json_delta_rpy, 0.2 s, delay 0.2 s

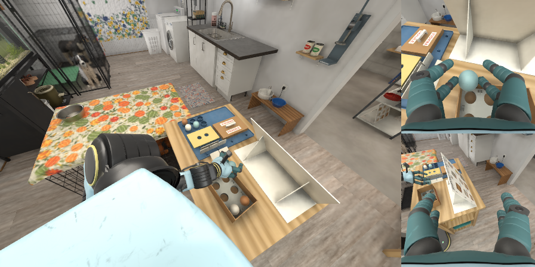R 476 -287 392, 47 73 -49, 84 -55 -2, 112, tips 19 -66 131, 19 66 131, -19 66 131, -19 -66 131. L 404 206 157, 84 -1 -54, -1 -100 -1, 50, tips 18 33 131, 19 -33 131, -19 -26 131, -19 27 131. Base. Head 52 49. Camera 100 60 707, 41 52 -75, 78 -62 0

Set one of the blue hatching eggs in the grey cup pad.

{"left": {"position": {"x": -6.5, "y": -17.1, "z": -3.1}, "rotation": {"roll": -0.3, "pitch": 0.2, "yaw": -0.5}}}
